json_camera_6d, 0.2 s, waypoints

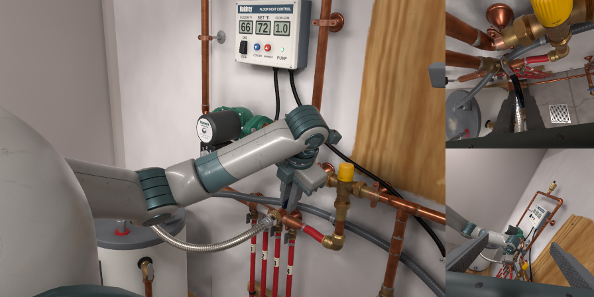R 278 -107 420, -43 -17 89, 82 -49 31, 128. L 159 132 969, -2 67 75, 59 61 -53, 16. Camera 1484, 1 -95 -32
{"right": {"position": [0.278, -0.107, 0.420], "rotation": [-0.380, -0.857, -0.348, 0.818, -0.488, 0.307], "gripper": 0.128}, "left": {"position": [0.159, 0.132, 0.969], "rotation": [0.809, -0.427, 0.403, 0.587, 0.611, -0.531], "gripper": 0.016}}

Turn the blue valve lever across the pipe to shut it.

{"right": {"position": [0.278, -0.107, 0.421], "rotation": [-0.381, -0.856, -0.348, 0.817, -0.488, 0.307], "gripper": 0.128}, "left": {"position": [0.156, 0.112, 0.965], "rotation": [0.863, -0.209, 0.461, 0.476, 0.642, -0.601], "gripper": 0.009}}
